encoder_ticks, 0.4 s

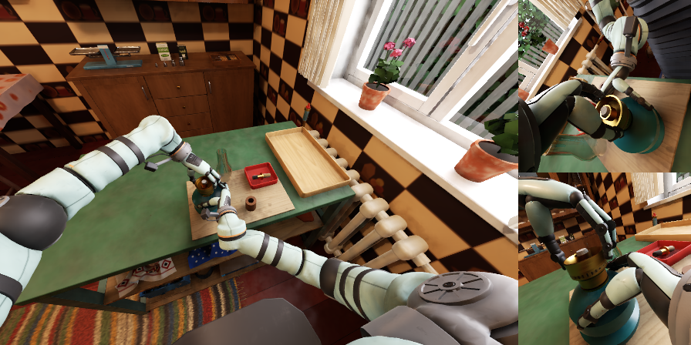R joints 26 12 -43 98 -26 -65 153, 541 -16 812, 69 60 -40, 69 -72 10, 81, tips 13 -17 101, 18 89 104, 4 88 105. L joints 84 24 -65 52 142 -94 -53, 542 -10 867, 0 -1 -100, 48 88 -1, 56, tips 12 -5 104, 17 -74 105, 3 -73 105. Torso joints 205. Base. Camera 153 -40 1326, 62 -26 -74, -33 -94 5
2341,2181,1559,3166,1752,1308,3789,81,13,-17,101,18,89,104,4,88,105,3003,2325,1314,2641,3658,976,1449,56,12,-5,104,17,-74,105,3,-73,105,205,0,0,2048

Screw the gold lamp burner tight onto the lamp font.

2341,2184,1553,3154,1748,1318,3794,78,-2,4,104,18,88,104,2,58,104,3007,2493,1183,2983,3280,1441,2010,68,13,1,104,17,-79,105,4,-79,105,206,0,0,2048
